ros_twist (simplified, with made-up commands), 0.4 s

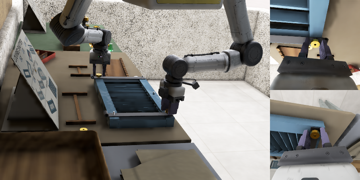R 18 -67 863, 1 0 -100, -100 1 -1, 33. L 476 -2 868, 0 0 -100, 43 90 0, 32. Base. Camera -943 766 1412, 77 -53 -36, -54 -84 9

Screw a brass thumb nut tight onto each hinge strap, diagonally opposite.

right_twist: {linear: {x: 0.000, y: 0.000, z: 0.000}, angular: {x: 0.00, y: 0.00, z: 2.12}}
right_gripper: {position: 0.033}
left_twist: {linear: {x: 0.000, y: 0.000, z: 0.000}, angular: {x: -0.01, y: 0.00, z: 2.11}}
left_gripper: {position: 0.032}
cmd_vel: {linear: {x: 0.000, y: 0.000}, angular: {z: 0.000}}
